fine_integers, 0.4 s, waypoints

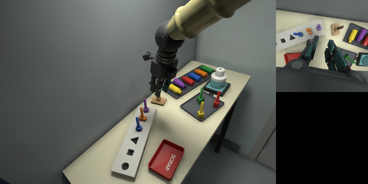R 851 -250 987, 25 -5 -97, -24 -97 -1, 30. Camera 551 170 1397, 55 -55 -63, -77 -63 -13
85051,-24996,98717,30726,-3703,3935,3036

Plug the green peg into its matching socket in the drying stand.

78852,-38482,96679,30815,-3141,3927,3036
